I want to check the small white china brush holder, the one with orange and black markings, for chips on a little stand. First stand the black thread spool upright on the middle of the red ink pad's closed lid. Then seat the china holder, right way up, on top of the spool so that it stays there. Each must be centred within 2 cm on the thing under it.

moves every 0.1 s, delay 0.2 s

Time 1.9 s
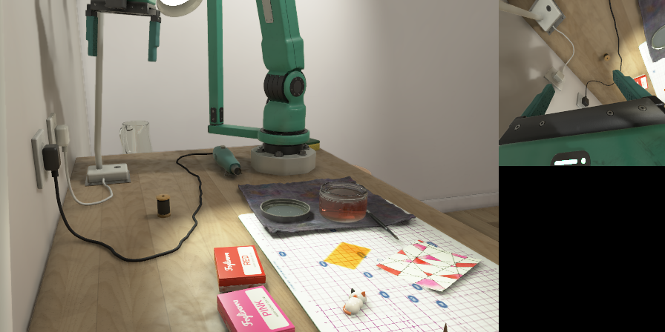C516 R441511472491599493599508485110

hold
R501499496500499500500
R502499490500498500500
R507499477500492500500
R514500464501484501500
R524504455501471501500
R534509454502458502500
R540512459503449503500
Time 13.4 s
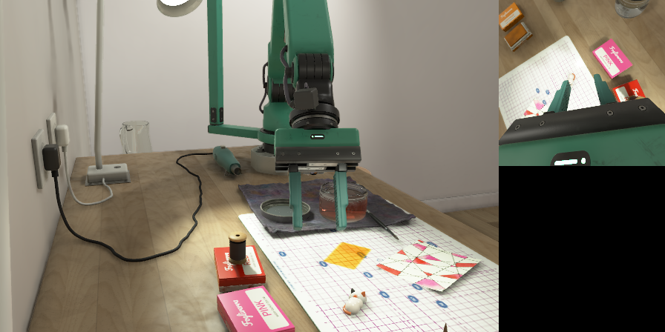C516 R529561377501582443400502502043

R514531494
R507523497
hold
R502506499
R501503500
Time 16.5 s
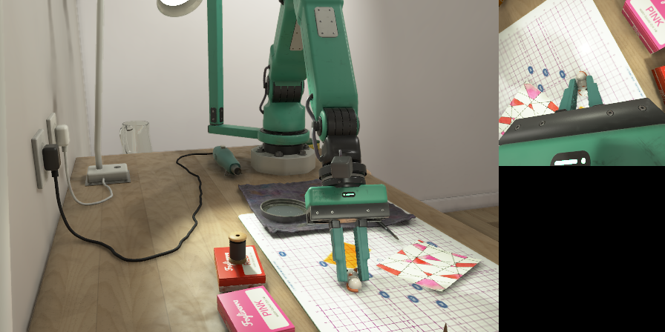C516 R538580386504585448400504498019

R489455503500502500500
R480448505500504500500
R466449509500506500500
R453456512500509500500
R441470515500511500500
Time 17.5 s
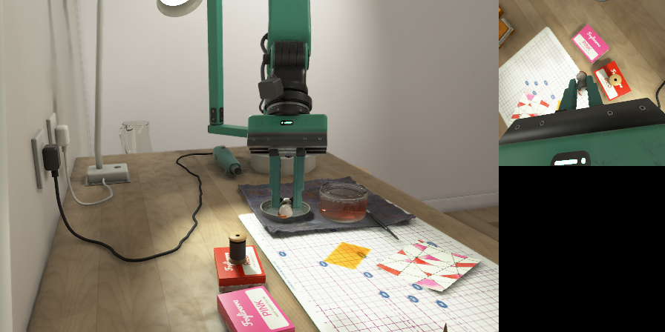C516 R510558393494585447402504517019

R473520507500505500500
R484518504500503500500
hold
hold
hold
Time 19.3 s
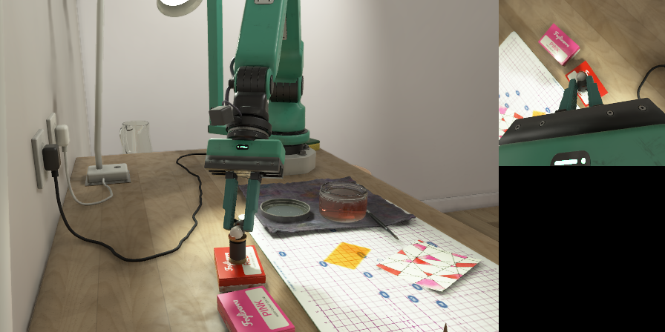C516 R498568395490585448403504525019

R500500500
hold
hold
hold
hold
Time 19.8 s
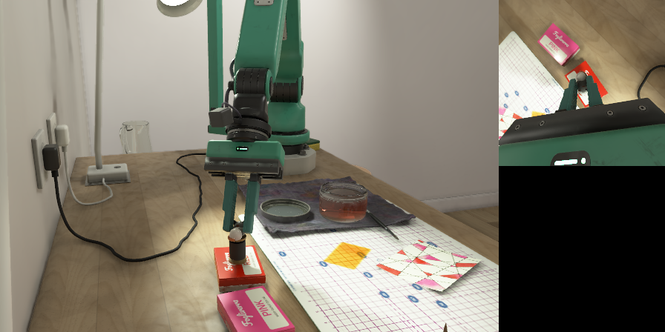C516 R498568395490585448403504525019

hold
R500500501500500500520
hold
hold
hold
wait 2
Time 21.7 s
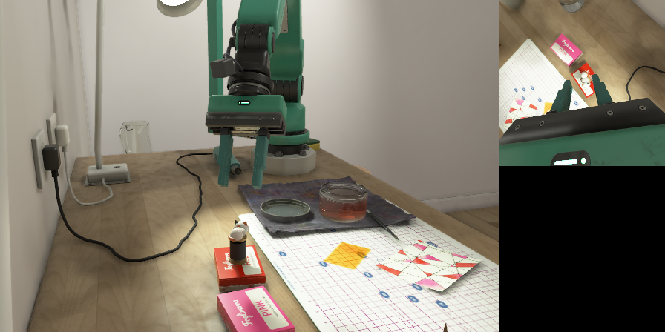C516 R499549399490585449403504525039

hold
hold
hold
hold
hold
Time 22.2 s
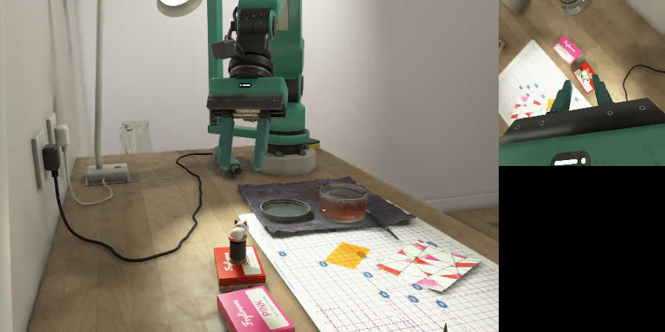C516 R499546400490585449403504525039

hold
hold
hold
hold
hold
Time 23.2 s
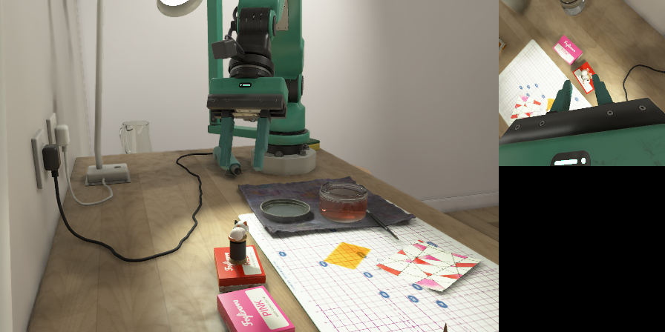C516 R499546400490585449403504525039

done
